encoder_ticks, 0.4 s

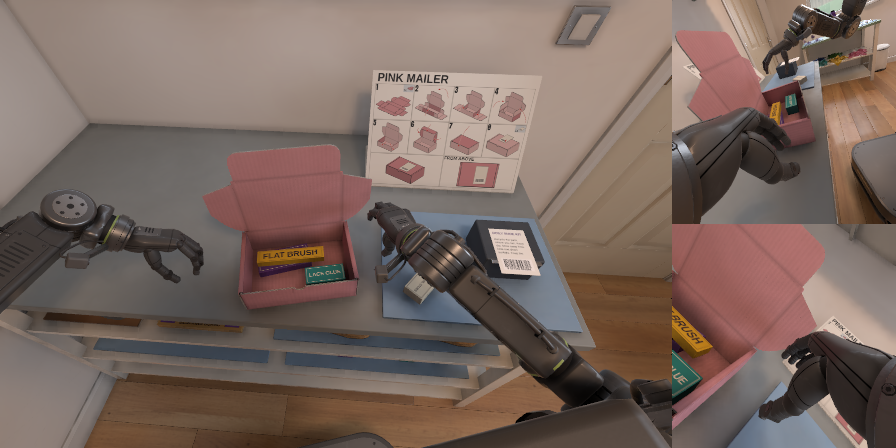R joints 3 35 -22 128 3 -60 37, 491 -179 118, 38 6 -92, 92 9 39, 67, tips 12 0 104, 18 79 105, 3 79 105, -11 80 102, -24 80 90. L joints 51 49 -59 78 115 -76 -55, 481 207 107, -33 -21 -92, -24 96 -13, 25, tips 12 -21 105, 17 -58 105, 3 -59 105, -10 -59 102, -24 -61 91. Torso joints 757. Base. Head -11 50. Camera 129 -15 622, 62 -13 -77, -20 -98 0
2077,2450,1793,3502,2086,1364,2474,67,12,0,104,18,79,105,3,79,105,-11,80,102,-24,80,90,2626,2611,1382,2938,3360,1181,1417,25,12,-21,105,17,-58,105,3,-59,105,-10,-59,102,-24,-61,91,757,0,0,2048,1918,2621

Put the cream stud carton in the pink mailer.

1891,2745,1918,3534,2324,1631,2441,67,13,0,104,18,79,105,3,79,105,-11,79,102,-23,80,90,2626,2610,1382,2938,3359,1181,1417,25,12,-20,105,17,-57,105,3,-59,105,-10,-59,102,-24,-60,91,757,0,0,2048,1918,2621
